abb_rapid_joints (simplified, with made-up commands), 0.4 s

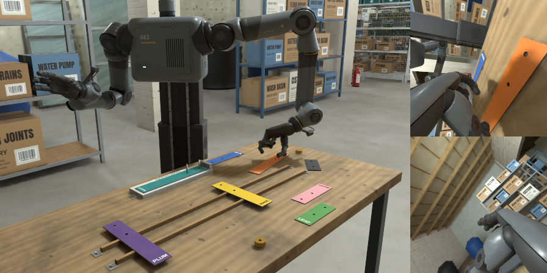R joints -33 13 3 132 -130 -6 -140, 473 -229 364, 86 51 6, 46 -81 36, 96, tips 17 -13 122, 29 106 123, 6 107 125, -18 107 121. L joints 6 107 -107 107 21 60 -63, 124 410 45, 59 -30 -75, 36 93 -9, 36, tips 18 -11 113, 27 -82 114, 6 -44 75, -13 -40 67. Torso joints 800. Base. Camera 1510 457 525, -94 -20 -28, -21 98 -2
T_ROB_R: MoveAbsJ [-32.7,13.5,2.6,132.3,-130.4,-6.2,-139.8], v10, fine, tool0;
T_ROB_R: g_MoveTo 96.0;
T_ROB_R: Set_thumb [16.8,-12.7,121.9];
T_ROB_R: Set_index [29.1,106.0,123.5];
T_ROB_R: Set_middle [5.6,107.0,124.6];
T_ROB_R: Set_ring [-18.0,106.8,121.1];
T_ROB_L: MoveAbsJ [6.0,106.8,-106.9,107.0,20.7,60.0,-63.1], v10, fine, tool0;
T_ROB_L: g_MoveTo 35.9;
T_ROB_L: Set_thumb [17.6,-10.8,113.3];
T_ROB_L: Set_index [27.1,-82.3,114.1];
T_ROB_L: Set_middle [5.6,-44.0,74.5];
T_ROB_L: Set_ring [-13.1,-40.0,66.7];
Set_torso [800.1];
Set_base [0.0,0.0,0.0];

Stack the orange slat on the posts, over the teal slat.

T_ROB_R: MoveAbsJ [-32.7,13.4,2.6,132.2,-130.5,-6.2,-139.8], v10, fine, tool0;
T_ROB_L: MoveAbsJ [6.0,106.5,-106.8,107.1,21.2,59.2,-63.0], v10, fine, tool0;
T_ROB_L: g_MoveTo 36.0;
T_ROB_L: Set_thumb [17.6,-10.7,113.3];
T_ROB_L: Set_index [27.7,-82.5,114.6];
T_ROB_L: Set_middle [5.6,-43.9,73.8];
T_ROB_L: Set_ring [-13.3,-40.0,66.8];
Set_base [-0.2,0.0,0.0];
